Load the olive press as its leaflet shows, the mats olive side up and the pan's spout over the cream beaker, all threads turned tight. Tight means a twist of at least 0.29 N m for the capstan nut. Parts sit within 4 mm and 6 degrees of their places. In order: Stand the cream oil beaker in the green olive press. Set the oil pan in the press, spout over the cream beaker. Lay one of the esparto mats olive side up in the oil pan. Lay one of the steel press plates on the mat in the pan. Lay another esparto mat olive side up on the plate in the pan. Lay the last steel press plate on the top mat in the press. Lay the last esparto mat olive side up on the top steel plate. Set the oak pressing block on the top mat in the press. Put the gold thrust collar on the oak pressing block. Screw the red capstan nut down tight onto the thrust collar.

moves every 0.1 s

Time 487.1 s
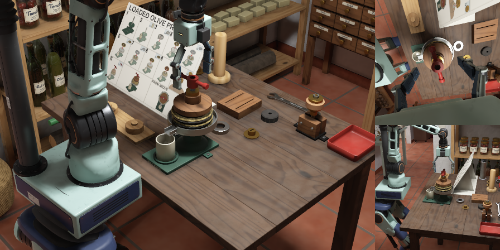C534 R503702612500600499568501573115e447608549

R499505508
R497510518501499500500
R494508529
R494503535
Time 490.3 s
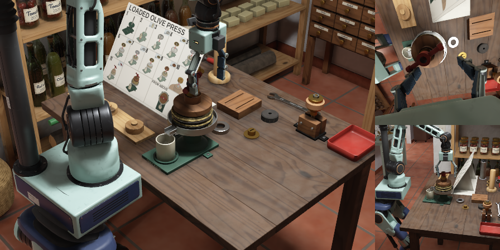C534 R511707611501600501568499573114e441609564

R464500530e493500498
R477499543e483508537
R497500548e484515560
R518501546e496521566
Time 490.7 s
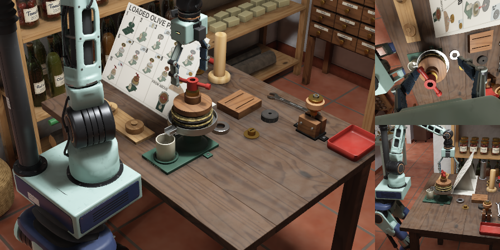C534 R502706627500600500568500573115e436612574

R536502532e512523556
R547502516e524521541
R547501495e526513522
R543500480e523505506
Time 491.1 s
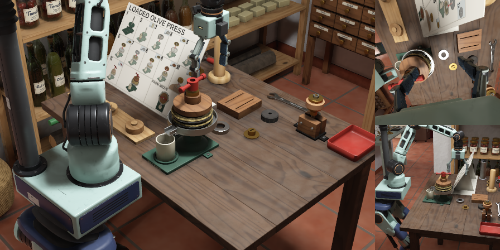C534 R519707633498600498568502573118e444620593

R532500468e513495491
R513501454e502487477
R489498452e490480462
R471499460e482477449
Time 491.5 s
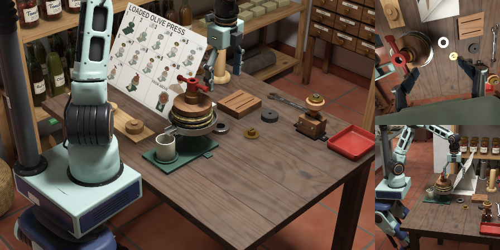C534 R525707616500600501568500573115e446616584

R459500478e482479444
R452500496e491484442
R455501515e496492465
R464501531e492501502
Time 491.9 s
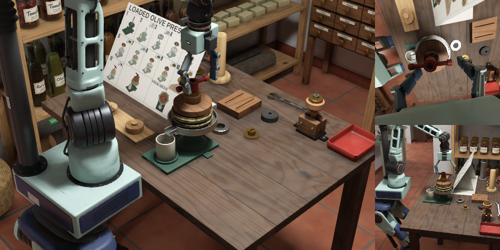C534 R506708613501600501568499573114e441608561

R481500544e485509539
R499500549e486516560
R520501543e498521563
R537502532e514523555
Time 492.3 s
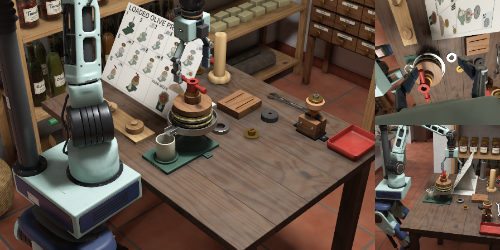C534 R505708632500600499568500573115e436615583

R546502512e524519538
R549502494e527513521
R541501474e522504504
R528500459e513495488
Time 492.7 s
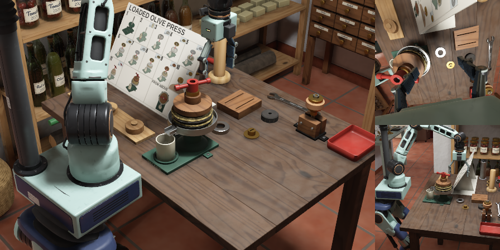C534 R524709631499600499568501573115e447621594

R509499455e501487477
R493499459e492483469
R482500470e488484468
R480501480e488488471
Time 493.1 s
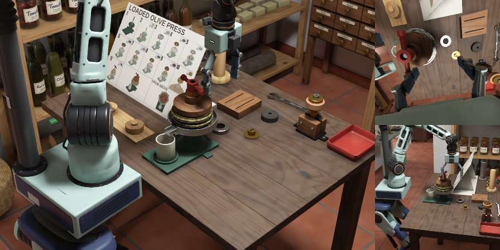C534 R524708615500600501568500573115e445614582

R483500490e492492478
R487500495
R492500498
R495500499
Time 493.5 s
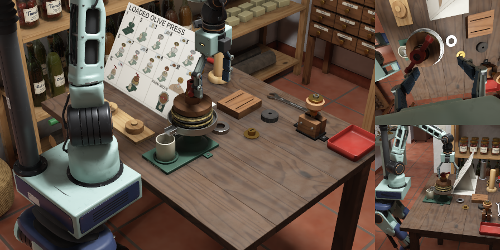C534 R518709611500600501568499573115e442612574

hold
hold
hold
R498500500
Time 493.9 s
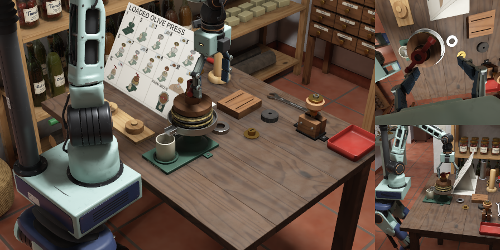C534 R517709611500600500568500573115e442612573

R496500499
R494500499
R494500499
R494499499
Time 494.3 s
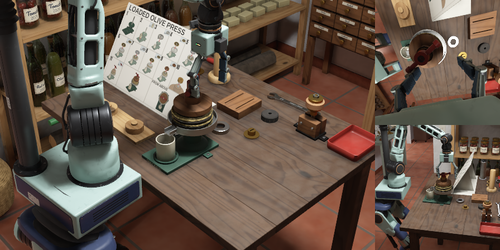C534 R515709611500600500568500573114e441611571

R494500500
R493500500
R492500501
R493499502
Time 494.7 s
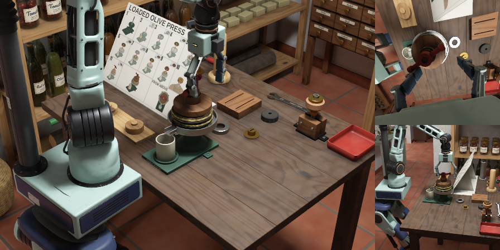C534 R513709610500600500568500574113e441610568

R492499502
R492500503
R491500503
R491499504
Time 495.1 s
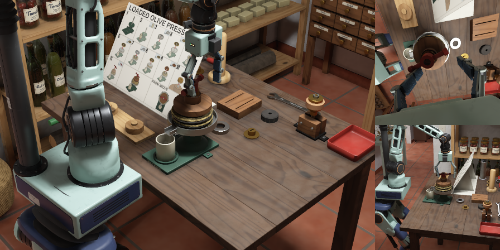C534 R511709611501600500567500574113e441609566

R500500500500500500500
R501500500500501501500
hold
hold
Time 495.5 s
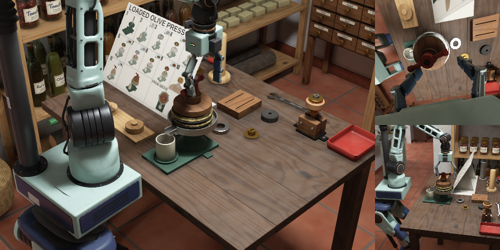C534 R511709611500600500567500574113e441610567

hold
hold
R503490499500501500500
R506478498500501500523
R505460498
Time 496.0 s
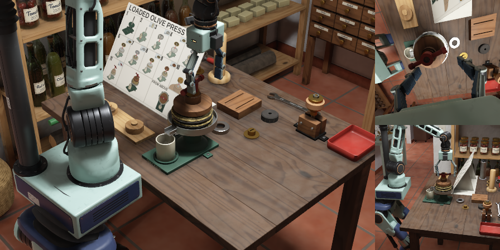C534 R512706611500600500568500574114e441609565

R502447499e507496476
R500443499e508497478
R500449499e505499488
R500462500e501500498
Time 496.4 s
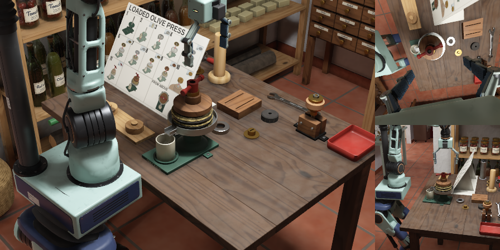C534 R513681610500600500568500573138e444608556

R499476500e499500503
R499488500e499500504
Re499500503
hold
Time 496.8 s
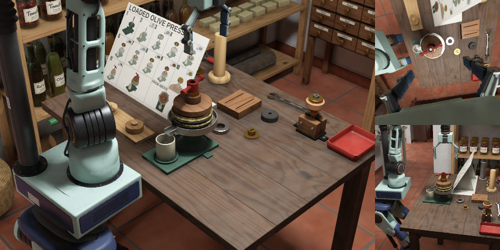C534 R513675610500600500568500573138e443608556

hold
hold
hold
R501500501
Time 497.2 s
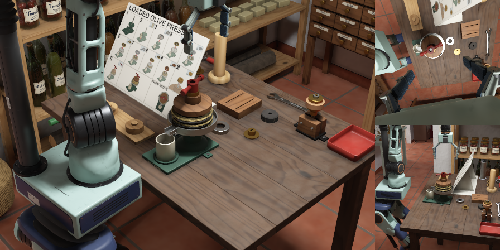C534 R513675610500600500568500573138e443608557

hold
hold
hold
hold
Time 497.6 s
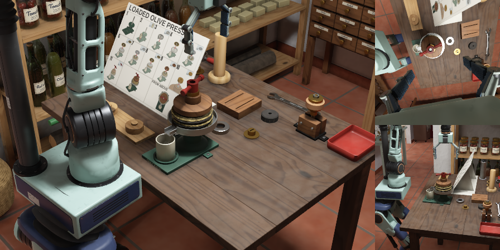C534 R513675610500600500568500573138e443608558

hold
hold
hold
hold
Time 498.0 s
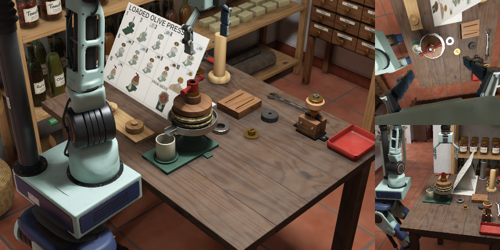C534 R513675610500600500568500573138e443608558

done
